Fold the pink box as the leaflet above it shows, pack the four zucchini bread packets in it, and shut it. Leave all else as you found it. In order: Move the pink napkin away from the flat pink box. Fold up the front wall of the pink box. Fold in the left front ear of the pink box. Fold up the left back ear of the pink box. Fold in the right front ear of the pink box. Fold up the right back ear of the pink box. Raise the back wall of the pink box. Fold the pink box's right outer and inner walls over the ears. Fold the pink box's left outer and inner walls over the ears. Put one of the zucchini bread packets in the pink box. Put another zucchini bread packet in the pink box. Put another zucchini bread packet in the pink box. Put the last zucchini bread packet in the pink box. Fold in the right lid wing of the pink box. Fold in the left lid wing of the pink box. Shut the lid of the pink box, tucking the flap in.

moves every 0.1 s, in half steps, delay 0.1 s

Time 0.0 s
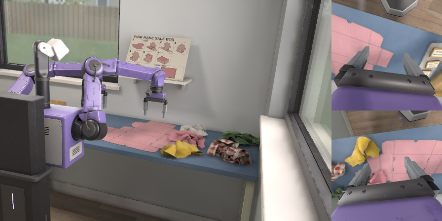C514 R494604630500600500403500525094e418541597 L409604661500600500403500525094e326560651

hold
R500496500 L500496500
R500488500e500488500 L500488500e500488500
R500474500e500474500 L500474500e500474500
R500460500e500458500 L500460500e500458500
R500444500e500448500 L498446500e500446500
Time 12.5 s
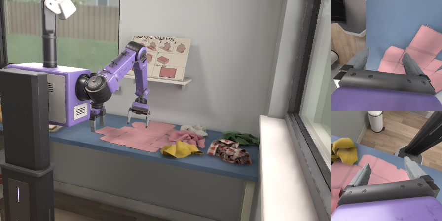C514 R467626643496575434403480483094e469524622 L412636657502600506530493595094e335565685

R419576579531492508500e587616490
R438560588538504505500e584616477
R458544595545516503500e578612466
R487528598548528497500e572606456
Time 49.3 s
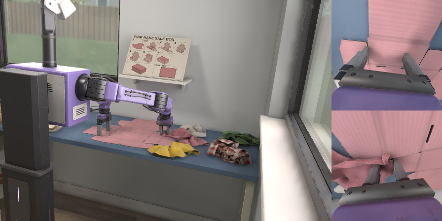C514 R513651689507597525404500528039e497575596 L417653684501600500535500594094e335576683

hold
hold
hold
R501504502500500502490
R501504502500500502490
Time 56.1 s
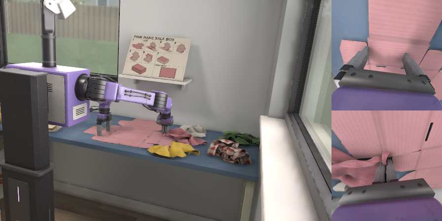C514 R513650690507597525404500528008e496575598 L417653685501600500535500594094e336576683

R504504515 Le503522495
R503504511 L499528512
hold
L498528508
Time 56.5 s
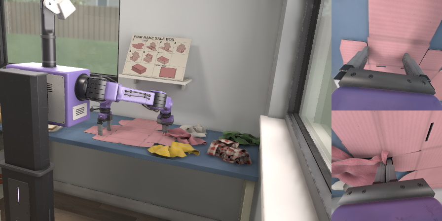C514 R514650692508597525404500528006e496575599 L417653687501600500535500594094e336577683

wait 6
R501506506
hold
hold
hold
R502506509
R503506513
R504506517
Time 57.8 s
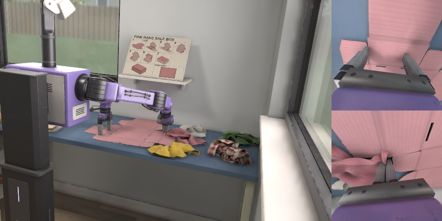C514 R514650692508596525404500528006e496575600 L417653687501600500535500594094e336577683

R504506519
R505504524
R504504526
R506502528
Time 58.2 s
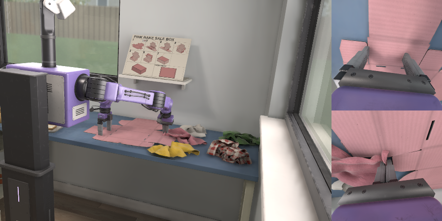C514 R514651693508597524404500528006e495575602 L417653687501600500535500594094e336577683

R507502531
R507502531
R509502531
R508500533e487510519
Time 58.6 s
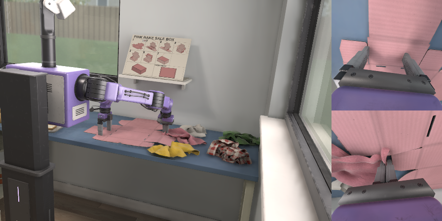C514 R514651695507597524404500528006e493576604 L417653687501600500535500594094e337577683

R508500537
R507500539 L496528507
R507498541
R506498545 L494528509
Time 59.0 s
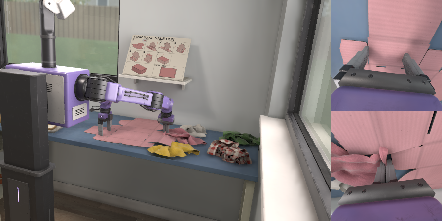C514 R515651696507597523404500528006e492577607 L418653687501600500534500594094e337577683

R505498547
R507506532
R508500527 L493528511
R507498531
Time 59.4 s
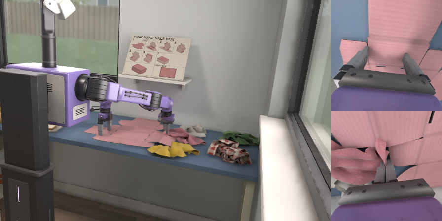C514 R515651700507597524404500528006e490577610 L418653687501600500534500594094e336577683

R507500532
R505500532
hold
R504500528
